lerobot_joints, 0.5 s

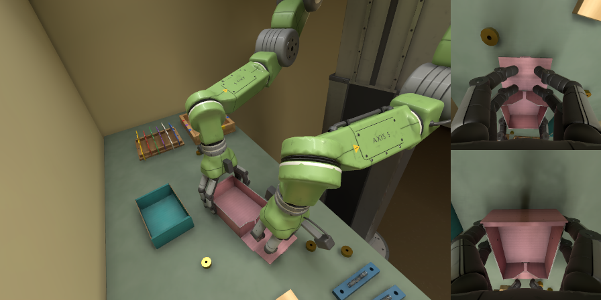R joints -12 -23 58 51 155 102 -23, 430 -94 22, -1 11 -99, -100 -5 0, 99, tips 18 -60 148, 18 56 147, -18 55 147, -18 -59 147. L joints -8 -12 26 82 51 -112 -132, 427 86 33, 2 -25 -97, 100 4 1, 24, tips 18 20 147, 18 -20 146, -18 -20 147, -18 21 147. Torso joints 820. Base. Camera 639 288 491, -41 -70 -59, -80 58 -13
{"right_j1.pos": -12.4, "right_j2.pos": -23.5, "right_j3.pos": 57.9, "right_j4.pos": 50.8, "right_j5.pos": 154.6, "right_j6.pos": 101.6, "right_j7.pos": -22.6, "right_grip.pos": 79, "right_thumb_x.pos": 18.4, "right_thumb_y.pos": -59.7, "right_thumb_z.pos": 147.9, "right_index_x.pos": 18.4, "right_index_y.pos": 55.6, "right_index_z.pos": 147.1, "right_middle_x.pos": -18.4, "right_middle_y.pos": 54.9, "right_middle_z.pos": 147.3, "right_ring_x.pos": -18.4, "right_ring_y.pos": -59.1, "right_ring_z.pos": 146.8, "left_j1.pos": -8.3, "left_j2.pos": -12.3, "left_j3.pos": 25.8, "left_j4.pos": 81.6, "left_j5.pos": 50.6, "left_j6.pos": -112.2, "left_j7.pos": -131.9, "left_grip.pos": 19, "left_thumb_x.pos": 18.3, "left_thumb_y.pos": 20.0, "left_thumb_z.pos": 146.8, "left_index_x.pos": 18.4, "left_index_y.pos": -19.8, "left_index_z.pos": 146.2, "left_middle_x.pos": -18.4, "left_middle_y.pos": -20.3, "left_middle_z.pos": 146.8, "left_ring_x.pos": -18.4, "left_ring_y.pos": 20.5, "left_ring_z.pos": 146.9, "t1.pos": 820.0, "forward.pos": 0.0, "left.pos": 0.0, "turn_left.pos": 0.0}

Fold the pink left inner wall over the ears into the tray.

{"right_j1.pos": -12.3, "right_j2.pos": -26.1, "right_j3.pos": 62.1, "right_j4.pos": 52.9, "right_j5.pos": 152.2, "right_j6.pos": 106.7, "right_j7.pos": -24.7, "right_grip.pos": 68, "right_thumb_x.pos": 18.4, "right_thumb_y.pos": -60.2, "right_thumb_z.pos": 148.6, "right_index_x.pos": 18.4, "right_index_y.pos": 50.2, "right_index_z.pos": 147.2, "right_middle_x.pos": -18.4, "right_middle_y.pos": 49.2, "right_middle_z.pos": 147.4, "right_ring_x.pos": -18.4, "right_ring_y.pos": -47.2, "right_ring_z.pos": 147.8, "left_j1.pos": 4.2, "left_j2.pos": -13.2, "left_j3.pos": 25.8, "left_j4.pos": 81.5, "left_j5.pos": 56.0, "left_j6.pos": -115.6, "left_j7.pos": -142.1, "left_grip.pos": 11, "left_thumb_x.pos": 18.3, "left_thumb_y.pos": 15.9, "left_thumb_z.pos": 146.5, "left_index_x.pos": 18.4, "left_index_y.pos": -16.4, "left_index_z.pos": 146.8, "left_middle_x.pos": -18.4, "left_middle_y.pos": -15.9, "left_middle_z.pos": 146.7, "left_ring_x.pos": -18.4, "left_ring_y.pos": 15.8, "left_ring_z.pos": 146.7, "t1.pos": 820.0, "forward.pos": 0.2, "left.pos": 0.1, "turn_left.pos": 0.0}
